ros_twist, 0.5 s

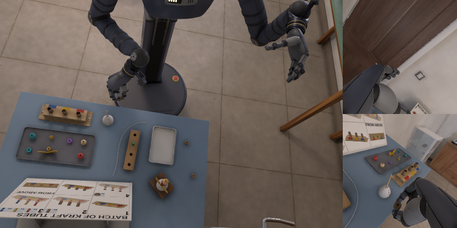R 344 -246 101, 26 6 -96, 16 -99 -2, 6, tips 15 31 124, 16 60 126, 7 45 65, -10 42 58, -22 41 53. L 455 250 535, 48 -87 -12, -87 -49 5, 96, tips 15 12 123, 21 -106 124, 4 -106 125, -13 -107 122, -28 -104 102. Camera 849 -274 1194, -35 21 -92, 14 98 17

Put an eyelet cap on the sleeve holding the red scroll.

right_twist: {linear: {x: 0.046, y: -0.256, z: -0.011}, angular: {x: -0.02, y: 0.16, z: -0.49}}
right_gripper: {position: 0.000}
right_thumb: {thumb_x: 0.000, thumb_y: 0.005, thumb_z: 0.000}
right_index: {index_x: 0.002, index_y: -0.006, index_z: -0.002}
right_middle: {middle_x: 0.000, middle_y: 0.003, middle_z: -0.003}
right_ring: {ring_x: -0.002, ring_y: 0.004, ring_z: -0.006}
right_little: {little_x: 0.000, little_y: 0.001, little_z: -0.002}
left_twist: {linear: {x: 0.000, y: 0.000, z: 0.000}, angular: {x: 0.00, y: 0.00, z: 0.00}}
left_gripper: {position: 0.096}
left_thumb: {thumb_x: 0.000, thumb_y: 0.000, thumb_z: 0.000}
left_index: {index_x: 0.000, index_y: 0.000, index_z: 0.000}
left_middle: {middle_x: 0.000, middle_y: 0.000, middle_z: 0.000}
left_ring: {ring_x: 0.000, ring_y: 0.000, ring_z: 0.000}
left_little: {little_x: 0.000, little_y: 0.000, little_z: 0.000}
